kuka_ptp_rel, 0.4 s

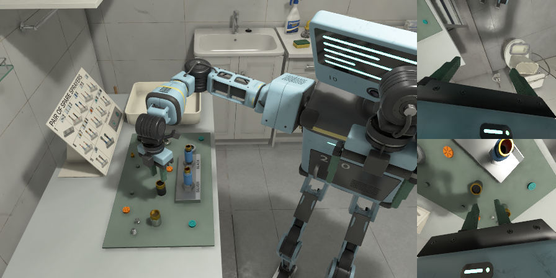R joints 42 96 -17 104 95 -87 16, 391 -549 138, -1 0 -100, 8 100 0, 35. L joints 150 10 -75 76 119 -115 76, 431 23 450, 0 0 -100, 0 100 0, 110. Torso joints 399. Base. Camera 931 -19 912, -65 -40 -64, -52 85 0

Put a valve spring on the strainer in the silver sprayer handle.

R: PTP_REL {A1 18.10, A2 -21.21, A3 -2.81, A4 -8.91, A5 -17.55, A6 -17.78, A7 -2.54}
L: PTP_REL {A1 0.38, A2 0.05, A3 -0.11, A4 -0.07, A5 0.23, A6 -0.01, A7 -0.06}
SET_torso({t1 -1.3})
